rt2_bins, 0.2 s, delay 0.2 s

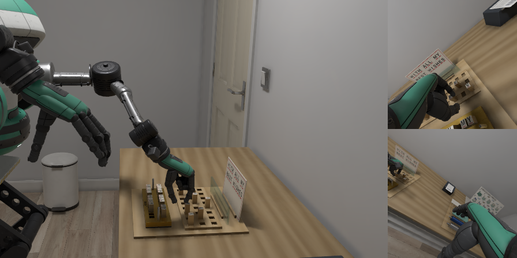R 338 -480 339, 0 0 -100, 100 0 0, 96, tips 15 -12 123, 21 106 124, 4 106 125, -13 107 122, -28 104 102. L 572 -79 74, 1 0 -100, -100 -8 -1, 8, tips 15 -30 124, 15 -63 126, 6 -43 71, -10 -41 64, -21 -39 58. Base. Camera 470 -1180 579, 11 96 -26, 99 -11 4

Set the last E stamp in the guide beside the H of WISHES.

0 128 128 128 128 128 128 0 128 128 128 128 128 128 128 128 128 128 128 128 128 128 128 141 126 119 128 128 128 231 128 128 128 128 128 128 128 128 129 128 129 128 128 128 128 128 128 128
